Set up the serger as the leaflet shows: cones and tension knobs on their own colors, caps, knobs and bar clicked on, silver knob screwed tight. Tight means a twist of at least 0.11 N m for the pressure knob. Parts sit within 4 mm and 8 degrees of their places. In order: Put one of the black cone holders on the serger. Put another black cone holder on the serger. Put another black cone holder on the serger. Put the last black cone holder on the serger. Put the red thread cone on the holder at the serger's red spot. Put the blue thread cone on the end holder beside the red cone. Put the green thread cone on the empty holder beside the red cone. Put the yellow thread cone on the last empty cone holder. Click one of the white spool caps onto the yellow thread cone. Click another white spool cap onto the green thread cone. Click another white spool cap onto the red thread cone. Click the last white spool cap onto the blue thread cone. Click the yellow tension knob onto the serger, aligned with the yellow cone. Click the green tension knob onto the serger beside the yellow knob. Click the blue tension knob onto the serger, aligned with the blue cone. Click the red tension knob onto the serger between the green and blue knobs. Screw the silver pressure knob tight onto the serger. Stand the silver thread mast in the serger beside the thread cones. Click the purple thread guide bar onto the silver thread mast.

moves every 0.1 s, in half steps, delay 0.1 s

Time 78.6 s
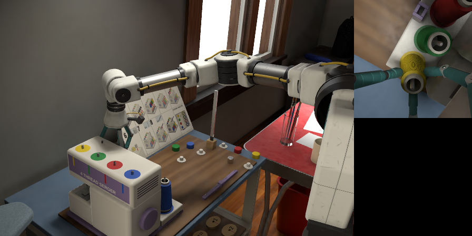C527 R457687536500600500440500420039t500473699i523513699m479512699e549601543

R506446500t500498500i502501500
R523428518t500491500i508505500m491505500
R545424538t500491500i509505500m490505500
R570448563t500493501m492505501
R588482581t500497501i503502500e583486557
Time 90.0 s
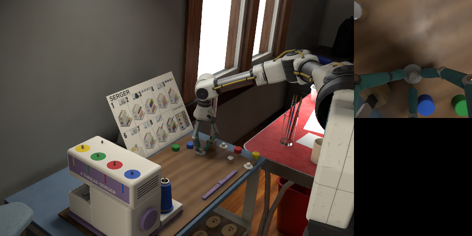C527 R536716609500600500401500513019t500485700i514508699m486508699e609605565

R501508496t500505500i496498500m504498500
Rt500501500i499500500m501500500
Rt500506498i494497497m506497497
Rt500509496i487493494m513493494
R501496496t500508497i489494496m511494496
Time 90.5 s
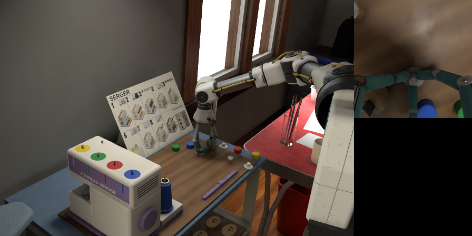C527 R536718609500600500401500513011t500489699i511506699m489506699e609606565

R501488496
R501478496500498500500
R494456489500490500500
R484436476500480500500m511494496e507474503
R467416454500470500500
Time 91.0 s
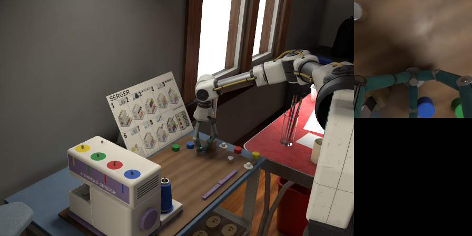C527 R536713608500600500400500509010t500489699i511506699m489506699e611604565

R450406432500466500500
R438406414500466500500
R426410405500466500500
R422418399500466500500
R419424396500466500500
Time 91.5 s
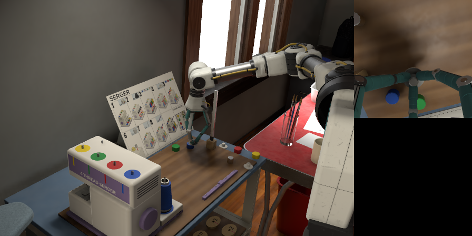C527 R523695592500600500401500486010t500489699i511506699m489506699e609599566

R418430393500466500500e446486500
R417436391498466499500e439488497
R415438390498466499500e429486495
R414444388498466499500t500506498i489496496e426490492
R415448386500466500500e418490489
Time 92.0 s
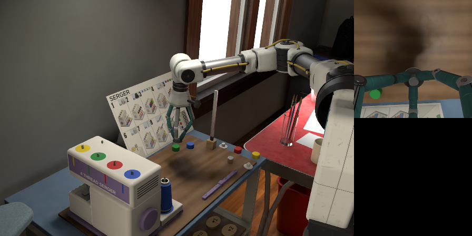C527 R506683571500600500407500463010t500489699i511506699m489506699e598596565

R413452385500466500500
R413456385500466500500
R411460384500466500500
R411468384500466500500
R411476384500466500500t500507498i488494496m512494495e398496463
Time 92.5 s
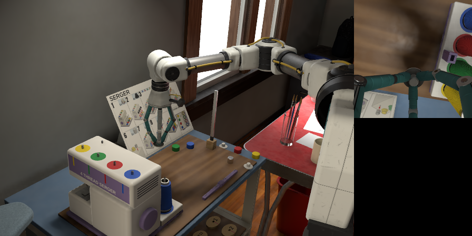C527 R489674548500600500419500442010t500489699i510507699m489506699e579595561

R410486382500466500500m513494495e401498458
R413494385499466502500e400500453
R428502406499466502500t500508497i487494495
R452508433499468502500m514493495
R474506464499478502500
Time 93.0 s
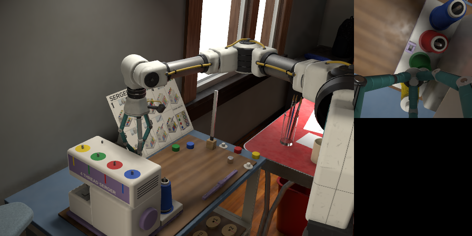C527 R473674528500600500435500424010t500490698i510506699m490507699e561595552

hold
Ri486494494m514492494
hold
hold
R503506497t500511496i483492493m519491492
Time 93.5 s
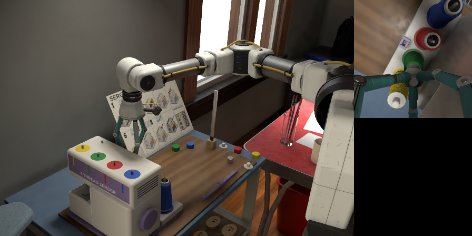C527 R471674526500600499439499421010t500490698i510506699m489506699e560595551

R503514497t500512496i482491493m520490492
R503522497
R503526497m520490491
R501532496
R501534496
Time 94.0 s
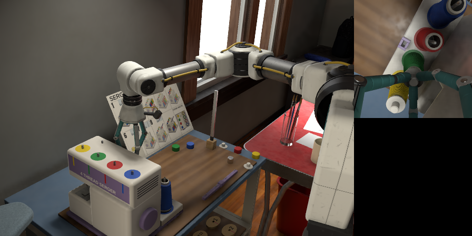C527 R471679526500600499439499421009t500490698i510506699m490507699e560597551

R501528498
R501516498
R501504498t500513496i480492492
R501492498
R501490498m520489492
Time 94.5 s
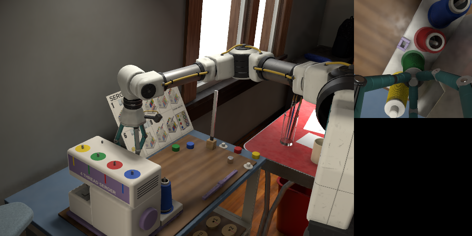C527 R471681526499600499439499421009t500490698i510506699m490507698e560599551

Rt500513495i479492491
hold
Rm521488490
hold
hold
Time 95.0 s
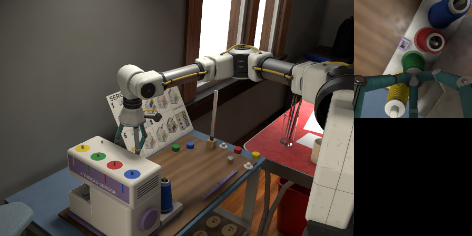C527 R472680526500600499439499421009t500490698i510506699m490507699e560598551

R500494496t500506498i489495496m511494496
R500496496t500501500i499500500m500500501
R500494496t500499500i501500500m499501500
R501488498t500499500i501501500m499501500
R506470500t500498499i501501499m498501499
R514452508t500498499i501502499e515476510
R543448528t500491500i507505500m493504500e545472527
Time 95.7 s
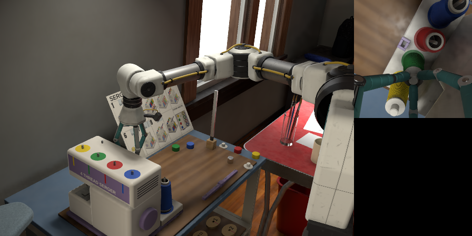C527 R471678526499600499439499421015t500487698i513508699m487508699e561597552

R574456552503500499500t500489501i509505501m492504501e576476542
R599480570t500491501e603488550
R608498580502498501500e612494549
R611514584m498501500
R611520582502500501500
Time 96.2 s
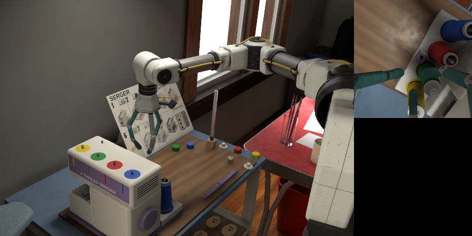C527 R487672538499600501439500421035t500476699i521513699m480512700e579593561

R613522583502500501500t500499500
R614522581502500501500
R611522582502500501500
R611520582502500501500
R611518584502500501500
